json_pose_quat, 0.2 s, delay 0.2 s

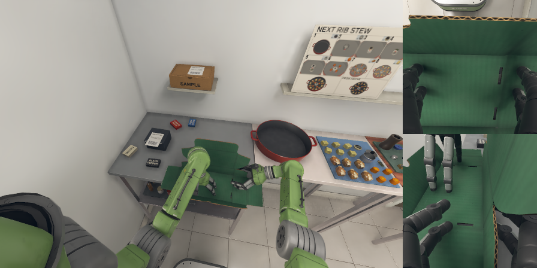R 521 -80 44, -2 88 -47, 99 9 12, 55, tips 19 -35 146, 18 36 147, -18 34 147, -18 -35 147. L 450 84 15, 3 0 -100, 1 100 0, 126, tips 18 74 146, 18 -74 147, -18 -75 146, -18 75 146. Base. Camera 107 12 756, 68 12 -72, 18 -98 0
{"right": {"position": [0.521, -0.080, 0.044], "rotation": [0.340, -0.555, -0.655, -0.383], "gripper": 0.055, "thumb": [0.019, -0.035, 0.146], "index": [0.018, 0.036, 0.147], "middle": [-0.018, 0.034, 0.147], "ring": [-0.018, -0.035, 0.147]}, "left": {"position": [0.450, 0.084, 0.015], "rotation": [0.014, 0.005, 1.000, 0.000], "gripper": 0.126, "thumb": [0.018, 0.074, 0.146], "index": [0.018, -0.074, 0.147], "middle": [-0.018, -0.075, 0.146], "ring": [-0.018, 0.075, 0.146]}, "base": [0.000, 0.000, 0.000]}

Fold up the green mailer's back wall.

{"right": {"position": [0.501, -0.081, 0.039], "rotation": [0.297, -0.501, -0.698, -0.417], "gripper": 0.040, "thumb": [0.019, -0.035, 0.147], "index": [0.018, 0.023, 0.145], "middle": [-0.018, 0.035, 0.147]}, "left": {"position": [0.449, 0.085, 0.002], "rotation": [0.000, 0.003, 1.000, -0.001], "index": [0.018, -0.074, 0.146], "middle": [-0.018, -0.070, 0.148], "ring": [-0.018, 0.070, 0.148]}}
